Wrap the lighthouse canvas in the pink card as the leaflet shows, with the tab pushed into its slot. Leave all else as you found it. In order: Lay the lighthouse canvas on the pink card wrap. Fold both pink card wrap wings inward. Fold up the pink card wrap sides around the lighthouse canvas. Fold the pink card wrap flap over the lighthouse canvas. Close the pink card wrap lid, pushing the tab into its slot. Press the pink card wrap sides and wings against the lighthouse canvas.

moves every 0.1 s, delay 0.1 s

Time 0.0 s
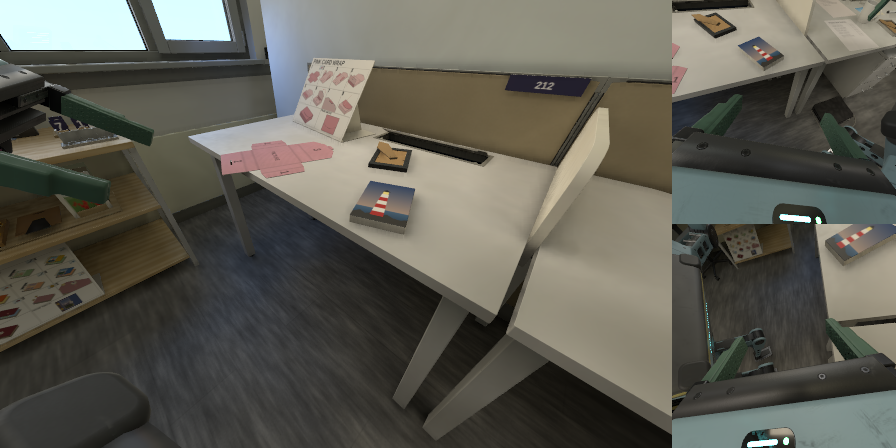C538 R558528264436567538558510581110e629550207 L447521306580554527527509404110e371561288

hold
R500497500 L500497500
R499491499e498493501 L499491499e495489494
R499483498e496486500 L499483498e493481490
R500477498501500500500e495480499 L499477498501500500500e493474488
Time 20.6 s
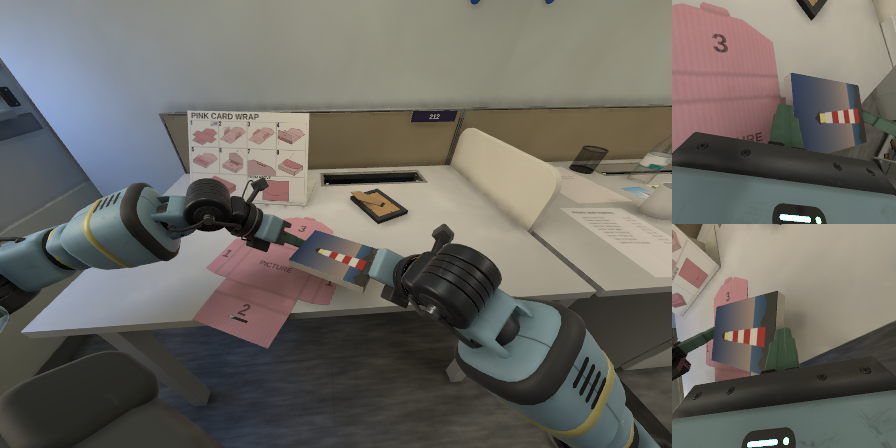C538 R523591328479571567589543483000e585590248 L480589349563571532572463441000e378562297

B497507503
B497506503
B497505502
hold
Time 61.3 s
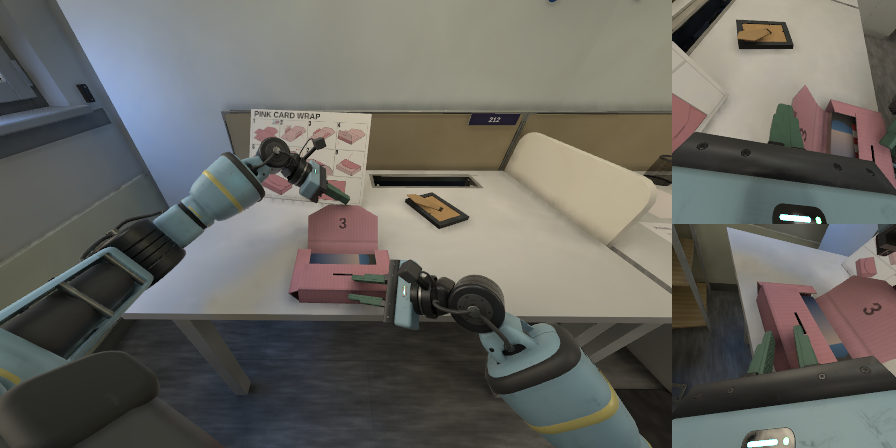C538 R510598323420543542520453586027e592596237 L508579381582557507506503400000e419568318

L499532523
L500534519
L500532513
L500526508
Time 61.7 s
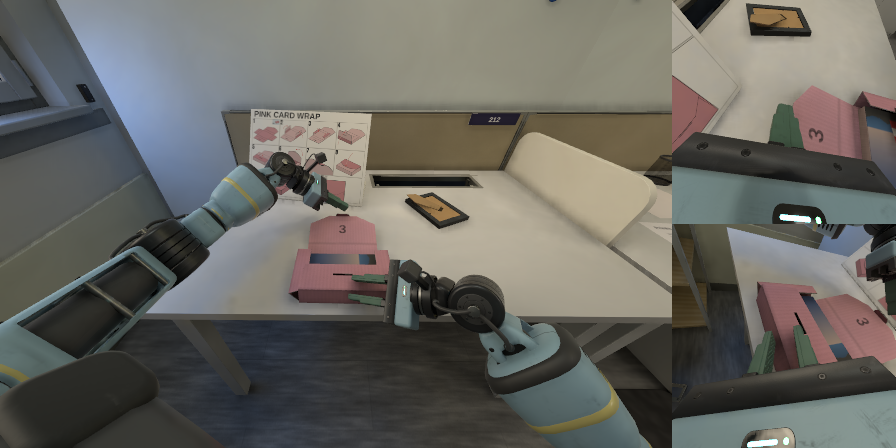C538 R510598323420543542520453586027e592596237 L508592391582557506506503400000e429569319

L499514505
hold
L500500501
hold
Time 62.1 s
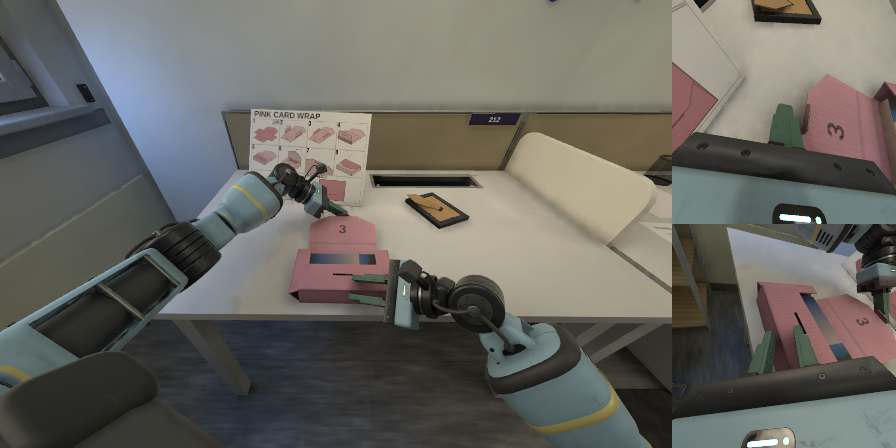C538 R510598323420543542520453586027e592596237 L508599393582557507506503400000e433570319

L500501500
hold
L499501500
L495502499500501500500
L490504497500502500500
L488503495500502500500
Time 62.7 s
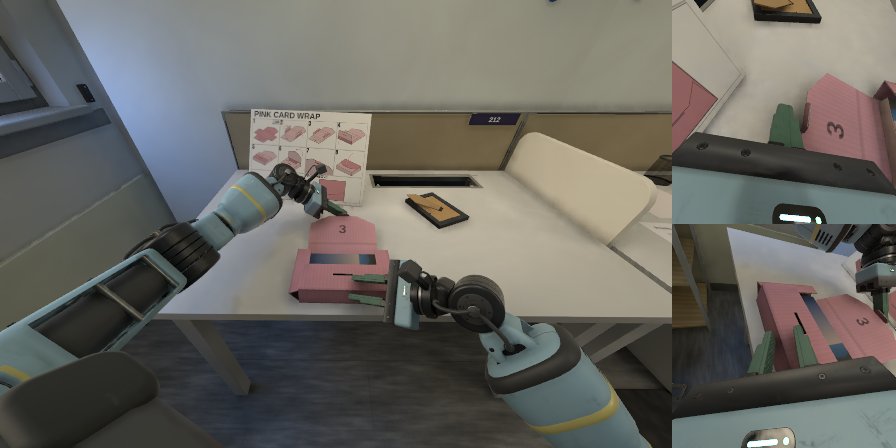C538 R510598323420543542520453586027e592596237 L507599393582557506506503400000e432570319

L490500492500502500500
L494493490
L498486488
L501481484
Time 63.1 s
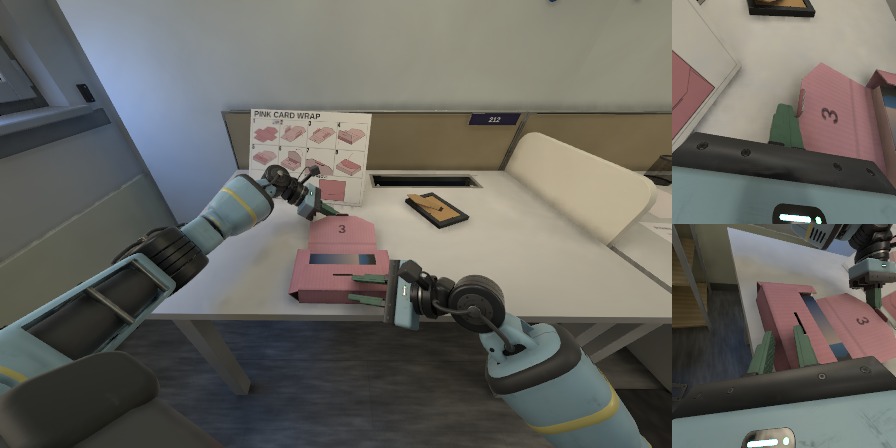C538 R510598322420543542520453586027e592596237 L503599390582557505503504400000e426572317

L502479481
R500503502 L502479479
L502481478
L502482476
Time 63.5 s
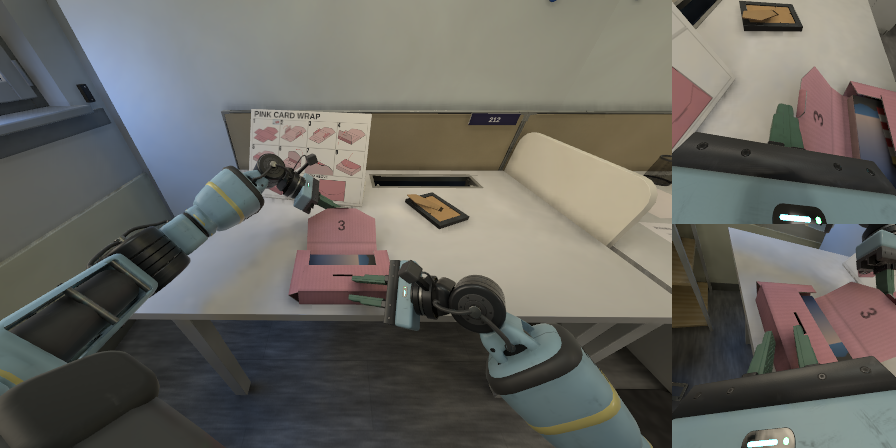C538 R510598322420543541519453586027e592596237 L503588384582557505503504400000e418571316

L501480477
L500482475
L500485474
L500488473
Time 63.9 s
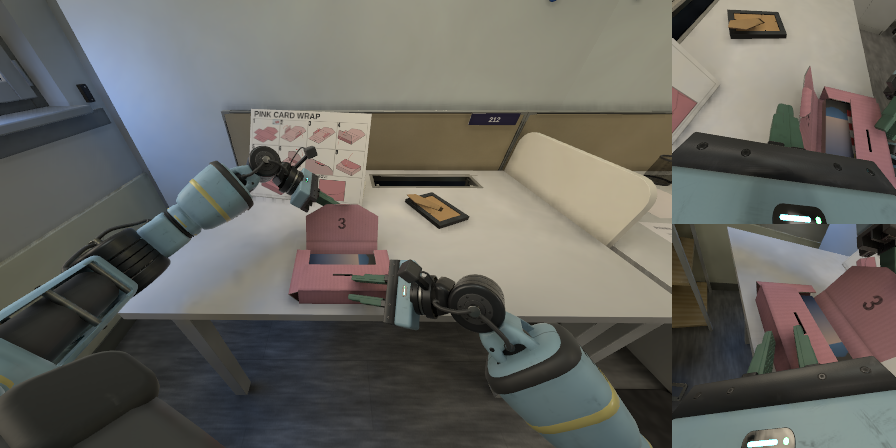C538 R510598323420543542520453586027e592596237 L503580373582557505503504400000e410570314

L500489472
L500493471
L500496471
L500501471
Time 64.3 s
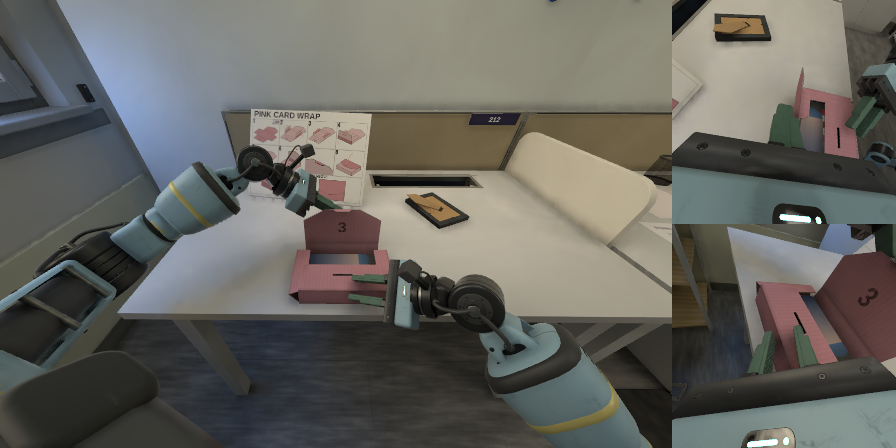C538 R510598323420543542520453586027e592596237 L503576361582557505503504400000e402570311

L500505470
L500510472
L500514473
R500504500 L500517477
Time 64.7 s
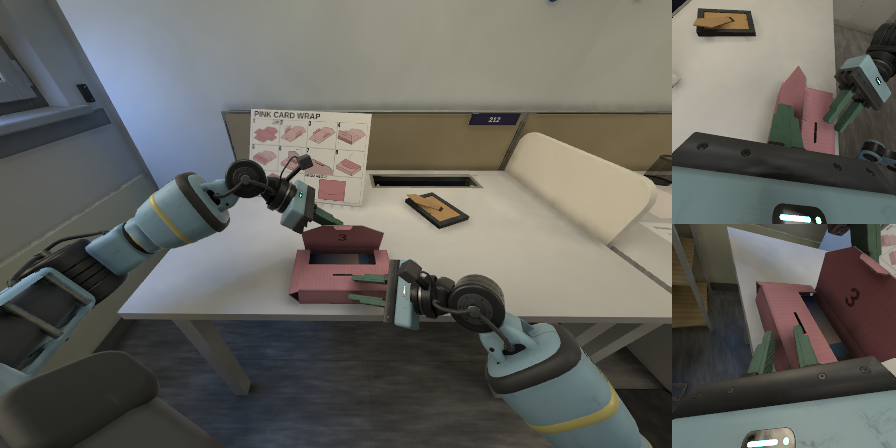C538 R510598323420543542520453586027e592596237 L503578348582557505503504400000e395571307

R500504499 L500519480
R500504498 L500518485
R500504497 L500517489
R500504497 L500514493
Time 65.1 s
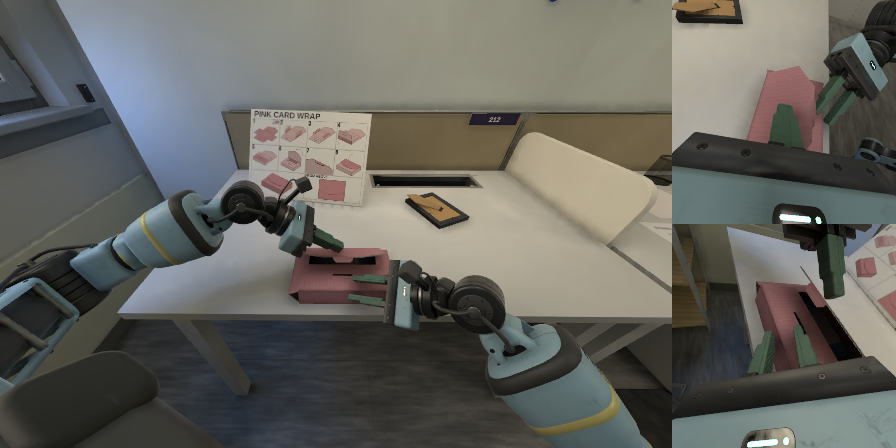C538 R510598322420543542520453586027e592596237 L503585340582557505503504400000e391573304

R500504497 L500512495e496500497
R500504497 L500510497
L500507498
hold
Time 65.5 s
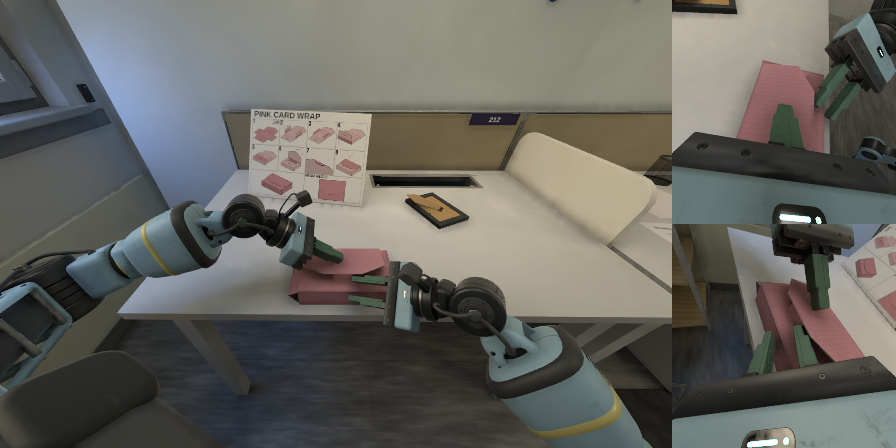C538 R510598322420543542520453586027e593596236 L503590337582557505503504400000e390574302

hold
hold
hold
L500501500
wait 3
R500504498498500499497 L499494504
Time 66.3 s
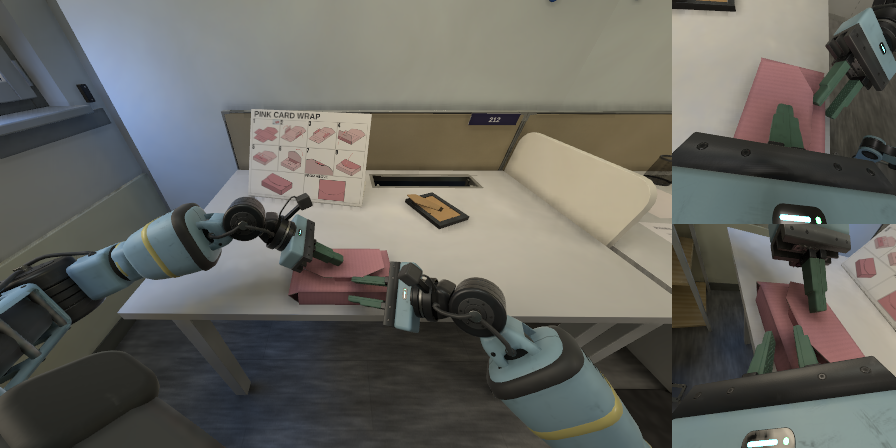C538 R510598322420543542520453586027e593596236 L503591337582557504503503400000e389574302

R500504498498500499496 L498487509
L498481514
L498482516
L499491511
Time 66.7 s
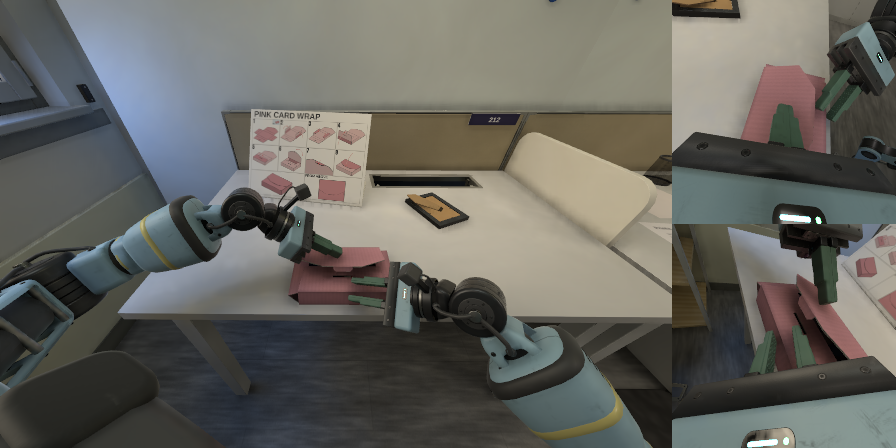C538 R510598321420543542520453586024e593596236 L502586340582557504503503400000e390573303

L500502503
L500509497
R500505499499500499503 L500513494
L500513494
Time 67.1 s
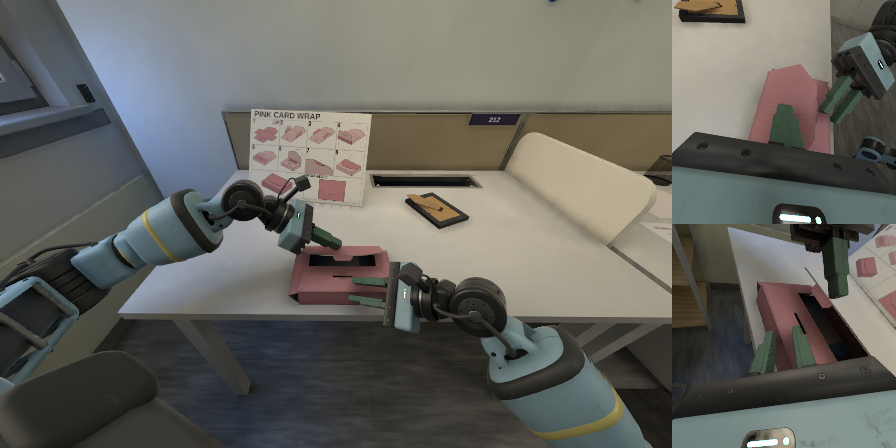C538 R510598321420543542520453586024e593596236 L502585342582557504503503400000e391572304

R501504500 L500512496
L500510497
L500509497
L500505499
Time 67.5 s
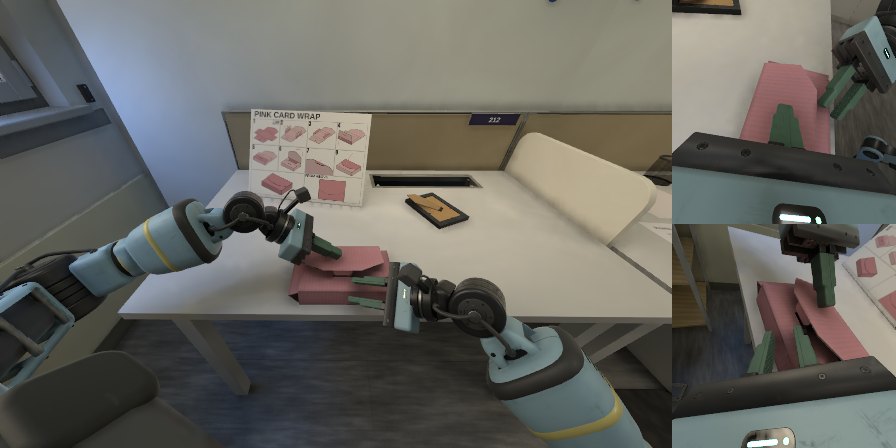C538 R510598321420543542520453586028e593596236 L502589340582557504503503400000e390574302

hold
hold
hold
hold
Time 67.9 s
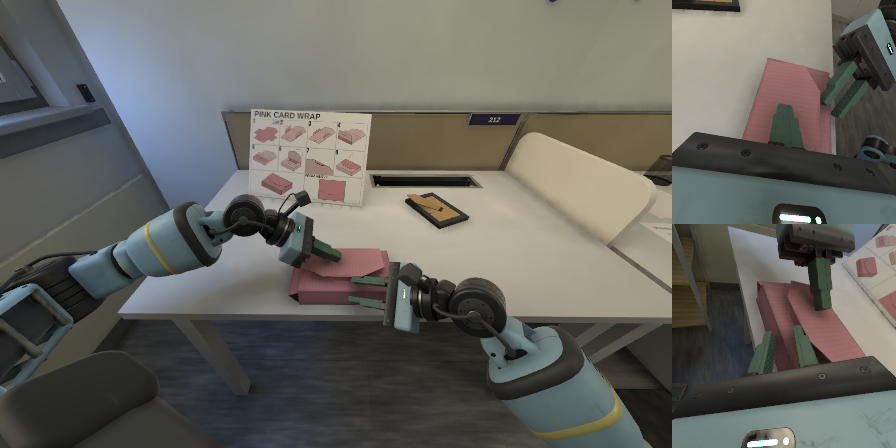C538 R510598321420543542520453586028e593596236 L502591340582557504503503400000e390574302

hold
hold
L500500500
hold
L500500500
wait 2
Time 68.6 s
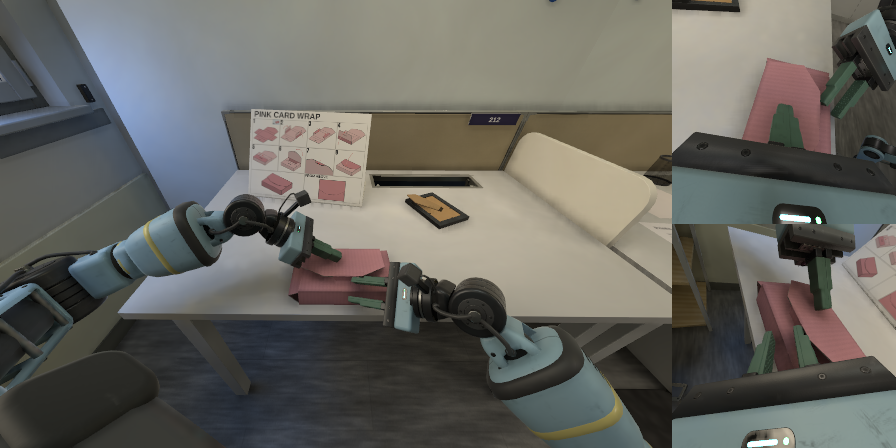C538 R510598321420543542520453586028e593596236 L502591340582557504503503400000e390574302

L499501498497500500510
L498501496494500500518
L496500494491500500500
L495500494490500500513
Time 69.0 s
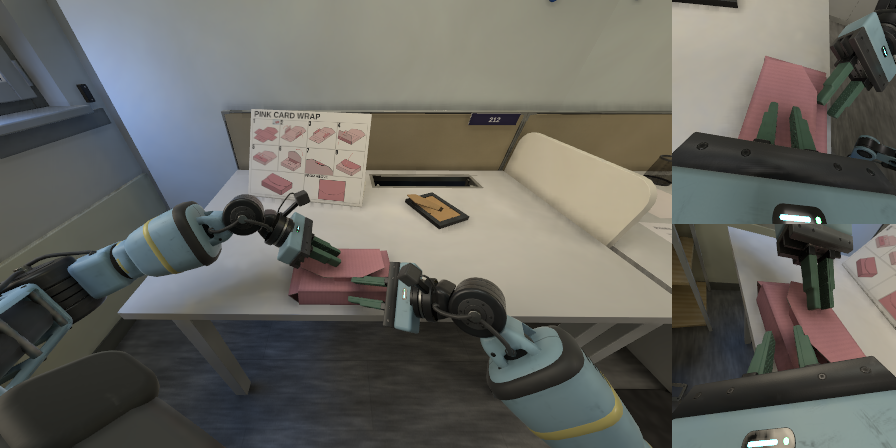C538 R510598321420543542520453586028e593596236 L501591339582557501503498400018e390574302

L495500492491500500500
L496499490492500500513
L496498489494500500500
L495498489495500501503
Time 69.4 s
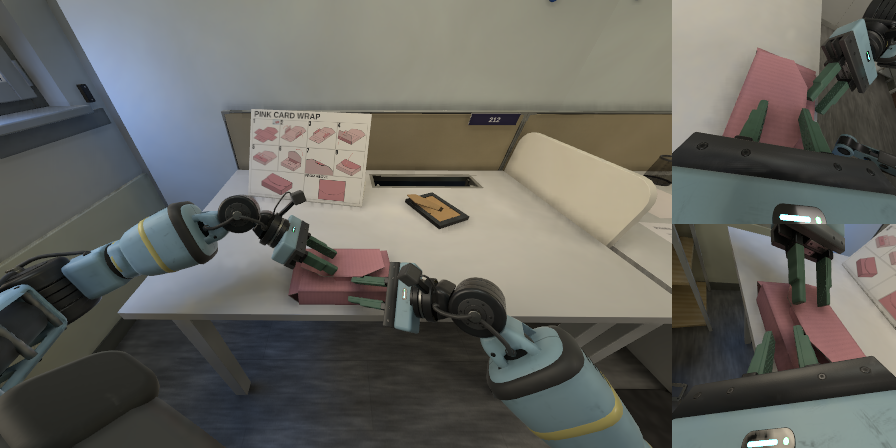C538 R510598321420543542520453586028e593596236 L499590335582557494503485401044e388574301

L496498490496500501500
L497499492497500500500
hold
L500501499502501500500
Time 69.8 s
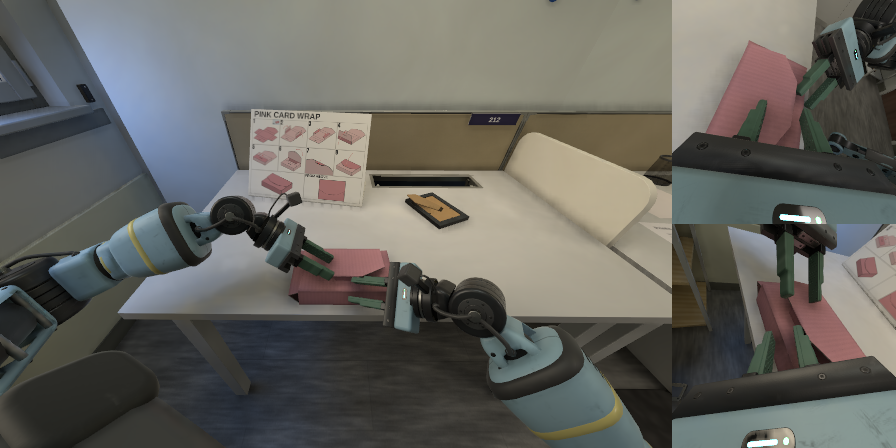C538 R510598321420543542520453586028e593596236 L498590331582557491503480402047e386573300

L500502499508501500500
L500504499513500500497
L500504500513500500500
L500503502511500500492
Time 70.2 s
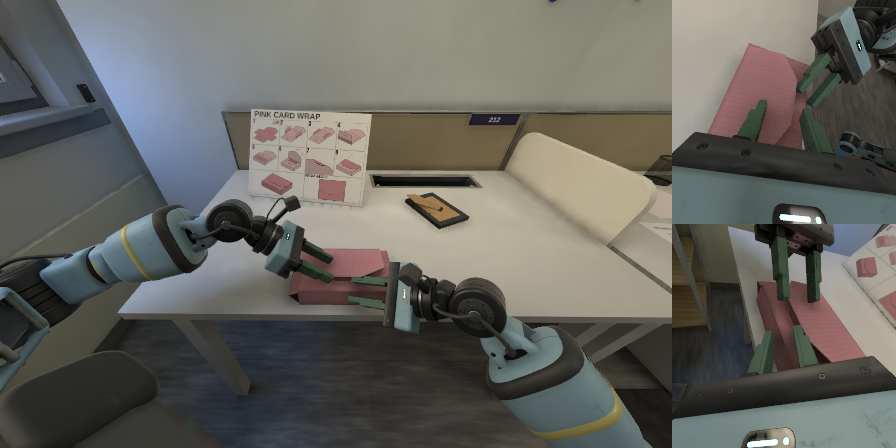C538 R510598321420543542520453586028e593596236 L498591330582557498503493400044e384572299

L500502505507500500500
L501501507
R501504499 L501501509
L500501509
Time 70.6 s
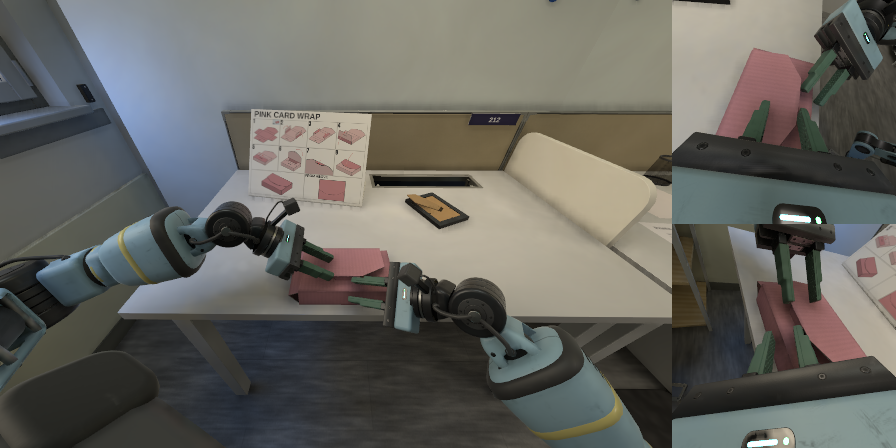C538 R510598321420543542520453586028e593596236 L498591332582557503503502400039e384572298

R501504498 L500501509
R501504497 L500501509
R501505497 L500501508
L500501505
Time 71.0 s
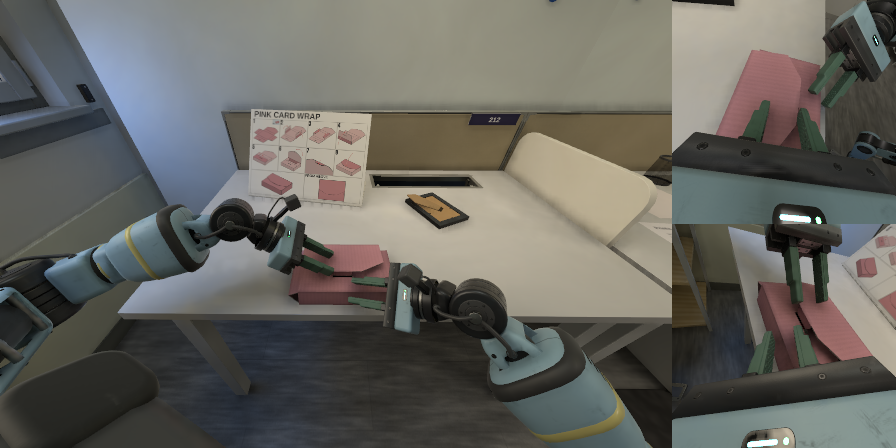C538 R510598321420543542520453586028e593597236 L498591336582557503502501400039e385573299

R501505498498500499497
R501505498498500499497 L500500501
hold
hold
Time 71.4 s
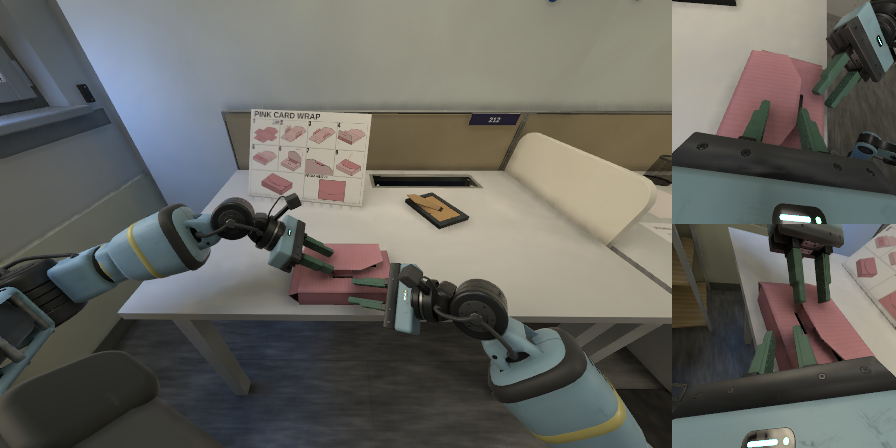C538 R510598321420543542520453586026e593597236 L498591337582557503503501400039e385573299

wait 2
L500501500
L500501498
L500501496
L500501496
hold
